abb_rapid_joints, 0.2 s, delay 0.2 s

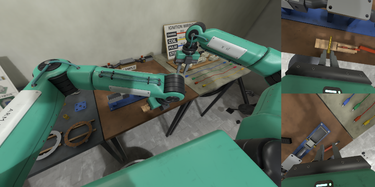R joints 105 71 -90 108 -81 102 -117, 514 -421 950, 0 0 -100, -43 -90 0, 28. L joints 97 -13 -90 104 77 -99 124, 386 -191 874, 37 4 -93, 14 -99 1, 13. Torso joints 480. Head -19 46. Camera 130 -30 1272, 66 -22 -72, -32 -95 0
T_ROB_R: MoveAbsJ [105.3,71.2,-90.0,107.9,-81.1,102.2,-117.0], vmax, fine, tool0;
T_ROB_R: g_MoveTo 27.8;
T_ROB_L: MoveAbsJ [96.8,-12.7,-90.0,104.2,77.2,-99.0,123.8], vmax, fine, tool0;
T_ROB_L: g_MoveTo 12.9;
Set_torso [480.4];
Set_head [-18.9,45.9];

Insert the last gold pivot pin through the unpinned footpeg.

T_ROB_R: MoveAbsJ [105.4,71.2,-89.9,107.9,-81.1,102.2,-117.0], vmax, fine, tool0;
T_ROB_L: MoveAbsJ [98.3,-0.9,-88.8,114.5,78.9,-99.4,122.1], vmax, fine, tool0;
T_ROB_L: g_MoveTo 0.3;
